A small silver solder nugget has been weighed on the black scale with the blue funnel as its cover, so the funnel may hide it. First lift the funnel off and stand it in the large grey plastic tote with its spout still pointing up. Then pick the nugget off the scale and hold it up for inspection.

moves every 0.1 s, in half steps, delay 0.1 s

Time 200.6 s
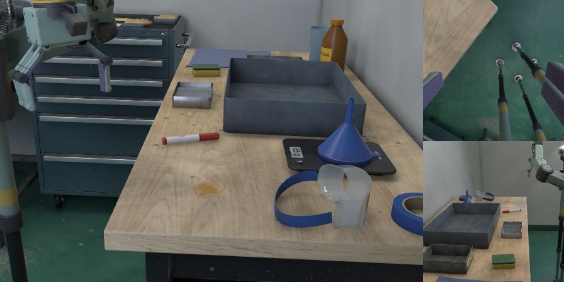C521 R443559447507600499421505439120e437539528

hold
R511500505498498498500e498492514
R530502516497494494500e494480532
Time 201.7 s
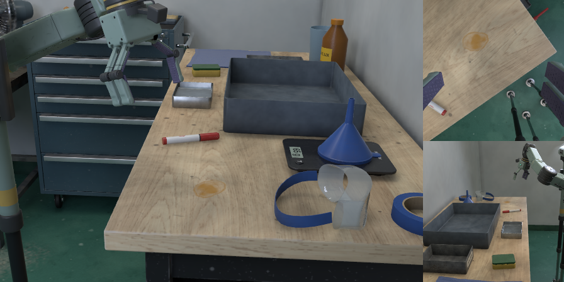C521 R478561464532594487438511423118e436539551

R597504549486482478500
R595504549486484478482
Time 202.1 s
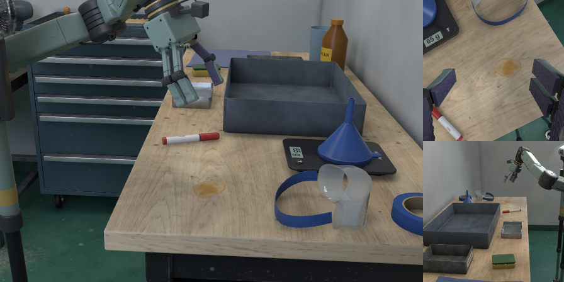C521 R500561475548586483450511414092e436543561

R597504549486482478500
R597502549486482478484
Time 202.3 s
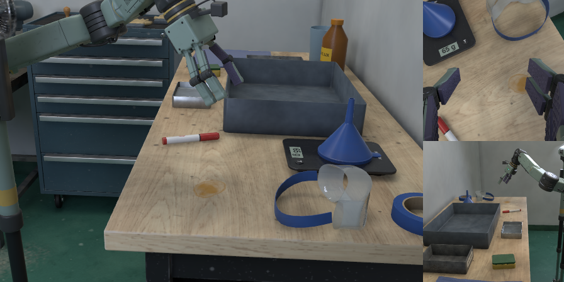C521 R511562481556581482457510410083e436545564

R599504550486482480500e504530515
R595506547486484480484e507532509
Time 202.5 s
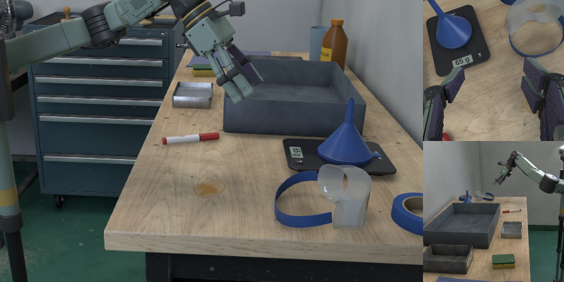C521 R522562486563576482464508407072e436548567

R599508546486484478500e507532505
R600510544488484479500
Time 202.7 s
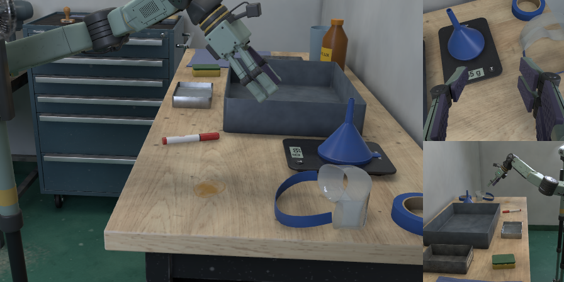C521 R532563492569570482470506405063e436551568

R598514538488486481500
R593520531490488485500
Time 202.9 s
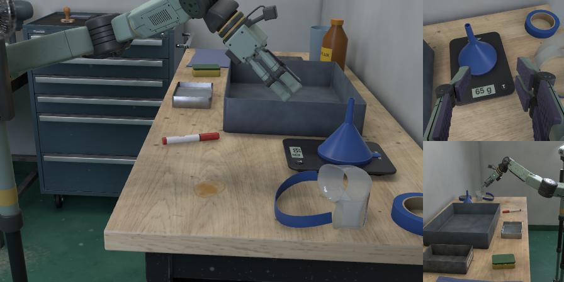C521 R543564496575564484476503403060e437554567

R576522521493490489500
R552520506497494492500
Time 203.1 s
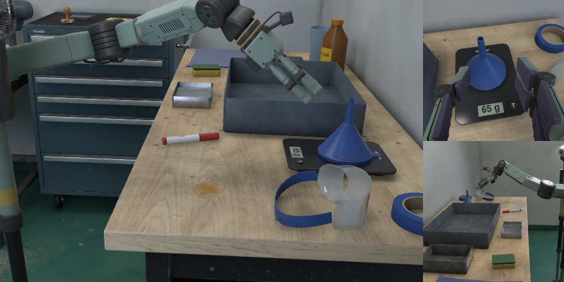C521 R553566500578560485480501402059e439557565

R528514499
R510506497
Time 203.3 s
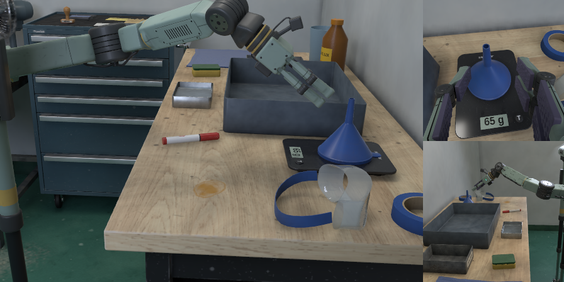C521 R558568500580559486482501402060e440559562

hold
hold
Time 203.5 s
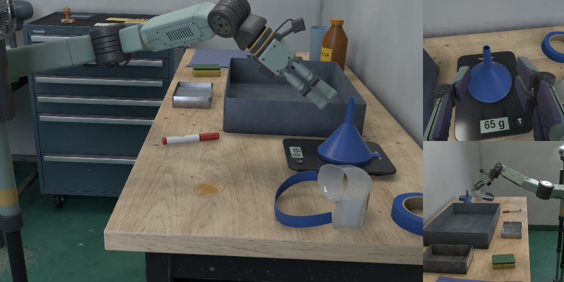C521 R559568500580558486482501402060e440559561

hold
R502502500498500500488
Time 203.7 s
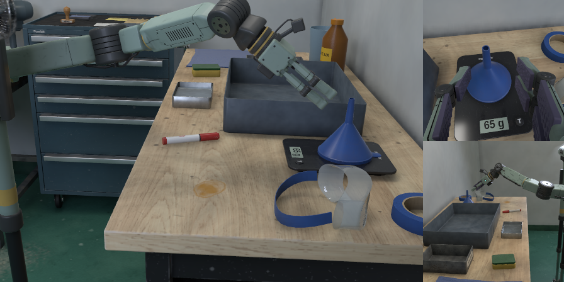C521 R559568500580558486482501402060e440559561

R512506501
R526510505500498500480
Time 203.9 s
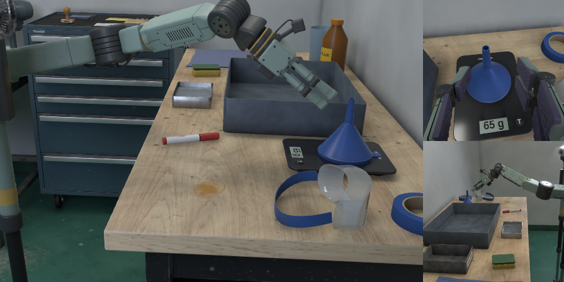C521 R559569500580558485482500402058e440559561

R542520503
R552528502500498500500
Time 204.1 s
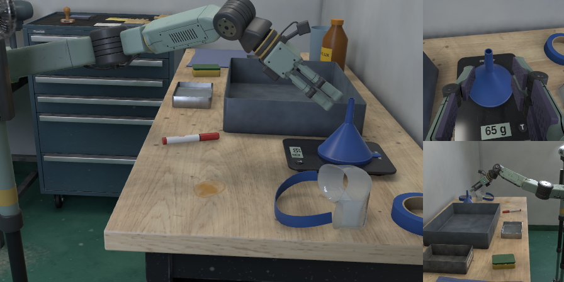C521 R563570501580558486483500402044e441560558

R550530500
R541528497
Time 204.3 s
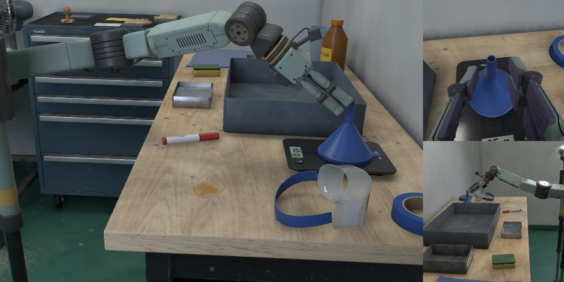C521 R569574501580558486483500401040e442561552

R529520495500500500500
R519514496
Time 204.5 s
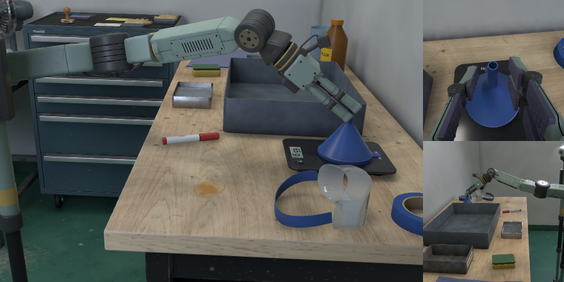C521 R573577500580559486483500401040e443562546

R510506497
hold
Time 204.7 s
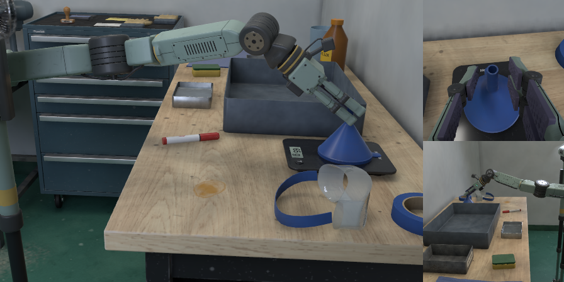C521 R575578500580559486483500401040e444562541

hold
hold
R500500500500500500460
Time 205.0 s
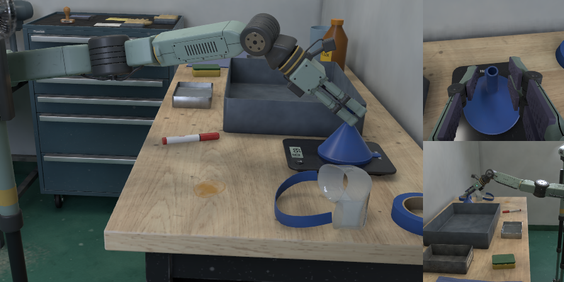C521 R575578500580558486483500401040e444562540

hold
hold
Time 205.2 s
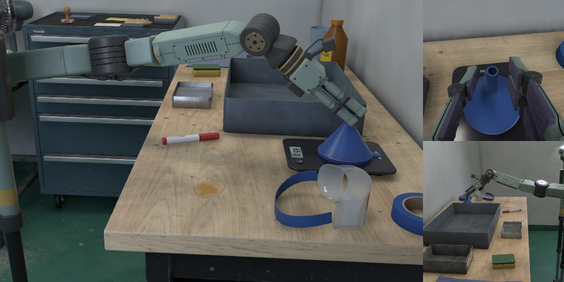C521 R575578500580558486483500401038e444562540

hold
hold
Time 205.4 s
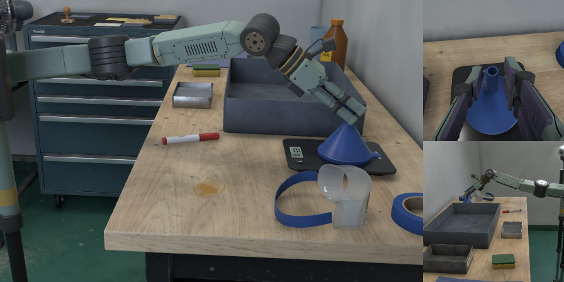C521 R575578500580558486483500401023e444562540

hold
hold
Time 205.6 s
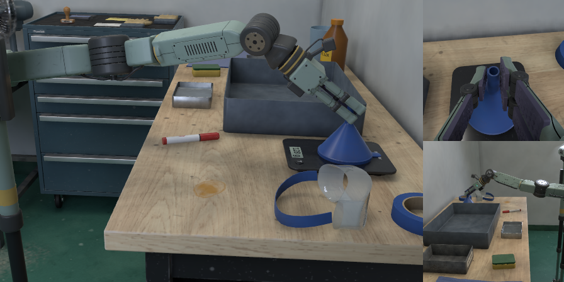C521 R575578500580558486483500401017e444562540

hold
hold
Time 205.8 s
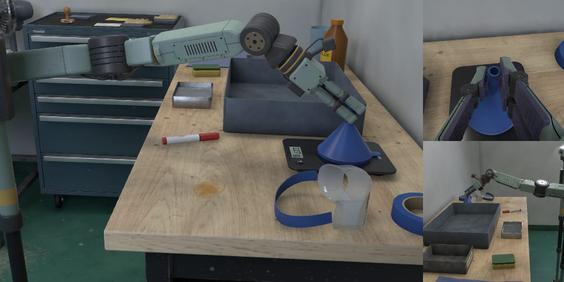C521 R575577500580558486483499401016e444562540

hold
R500484500
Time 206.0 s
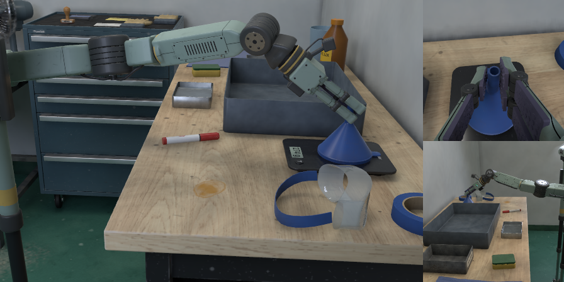C521 R575577500580558486483499401016e444562540

R500464502
R495436506
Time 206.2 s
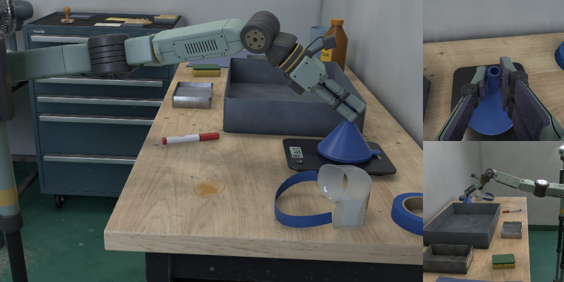C521 R575575500580558486483500401016e443561540

R488420513
R483416524500498500500
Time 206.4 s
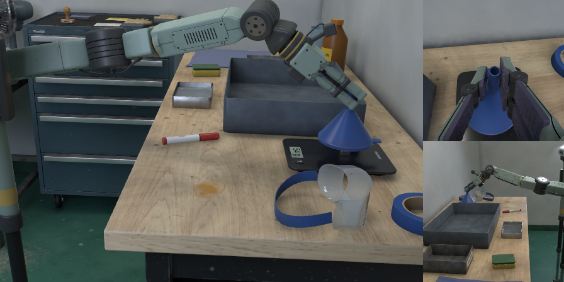C521 R574568501580558486483500401016e443558538

R478426534
R480444530
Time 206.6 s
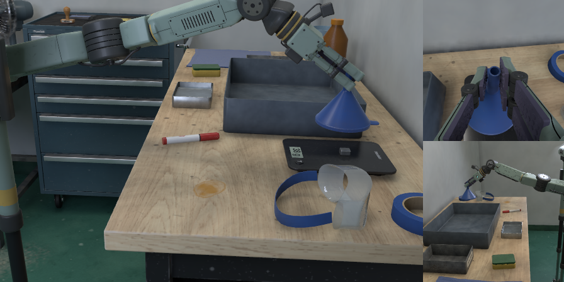C521 R572559504580558487484500401016e442553538

R488468519500500500500
R495484507
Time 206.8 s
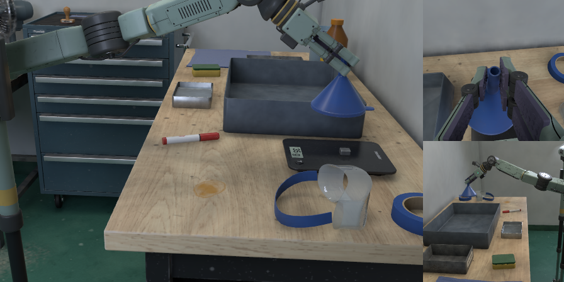C521 R570553507580558487484500401016e441550542

hold
R500500502
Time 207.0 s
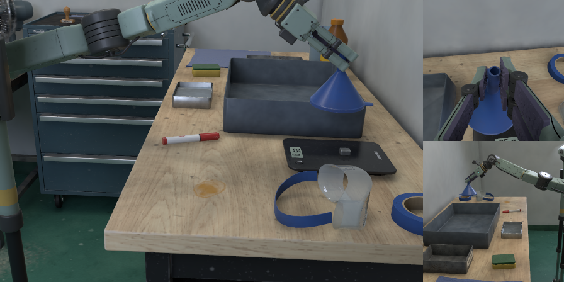C521 R570552508580558487484500401016e441549543

hold
R500500504
